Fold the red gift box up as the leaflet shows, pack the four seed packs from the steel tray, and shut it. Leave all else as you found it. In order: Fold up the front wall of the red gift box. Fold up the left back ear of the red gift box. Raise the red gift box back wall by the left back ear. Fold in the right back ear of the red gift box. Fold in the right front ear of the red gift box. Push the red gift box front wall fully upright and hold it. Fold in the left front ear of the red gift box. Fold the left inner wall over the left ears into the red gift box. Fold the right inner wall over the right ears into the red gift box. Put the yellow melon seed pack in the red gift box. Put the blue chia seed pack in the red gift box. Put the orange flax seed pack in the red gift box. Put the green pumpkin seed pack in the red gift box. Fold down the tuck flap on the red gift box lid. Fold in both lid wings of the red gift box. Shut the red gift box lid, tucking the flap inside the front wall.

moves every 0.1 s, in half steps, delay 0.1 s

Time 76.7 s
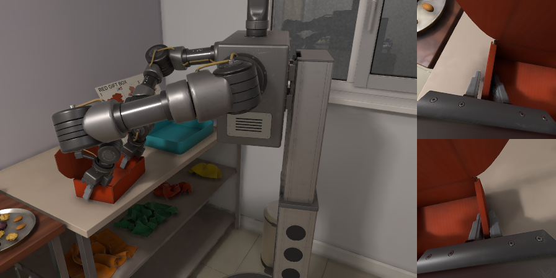C523 R412655544453587517529497596013e451556579 L394655490453588510532507594026e423568427

R500504500505502505500
R500502500
L500506500
R499510504503502503500 L499510502500500506500
R498522506510504509500 L503524503503502513500
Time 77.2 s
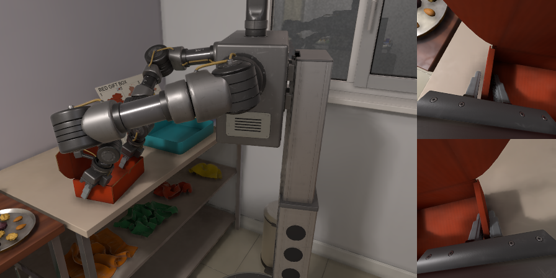C523 R411655544452585518530496595013e451556579 L393655491449585511532507595026e423568426

R500532506515506514500 L510534501505502518500
R501536504 L513538499504502516500
L511542499
R498540508509506507500
R495538509508506508497
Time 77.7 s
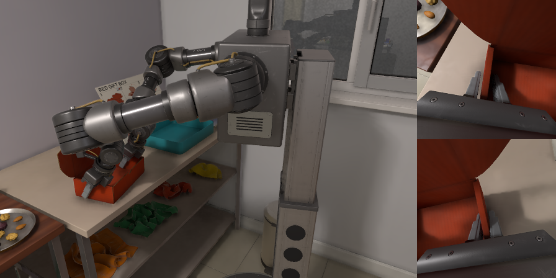C523 R412655544450584521530494595013e451557576 L393655491447584513533507594026e423569425

R496534507509506511523 L504536501504500516510
R496524507 L504526501503500518500
R496514507 L502514501
R493502509 L499502502
R492488506508504510500 L498490499504498516500
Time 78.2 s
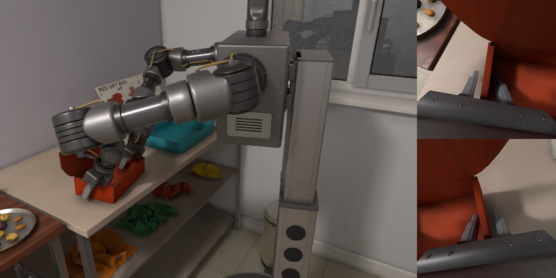C523 R412655545450583523531492595036e451557575 L394654491447584512533507594036e423569425

R497470503503502503500 L506474493500496508500
R506454500502500494500 L511456484496494501500
R515444498501498488500 L515442481491492493500
R523442498499500487500e498442501 L516444479490500491500e489442509
R548438515498516491500e499416489 L512448480492526492500
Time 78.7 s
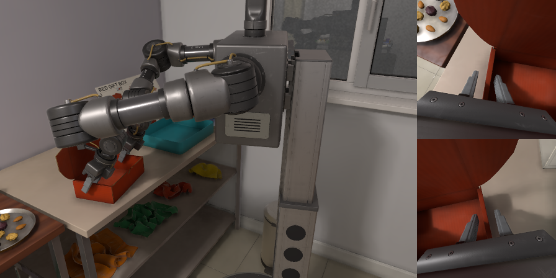C523 R414645544454586524530490595036e450551576 L397645488448585507530510595036e422564426

R576438531497534497500e500402477 L508456477494554492524
R605458539496544499500e502416469 L506462471498570491500
R623482544496544501500e502438461 L505466466500574492500
R626498555496544501500e502462471 L502476461498574493500
R619500572496546499540e502482492 L499482458498574493500
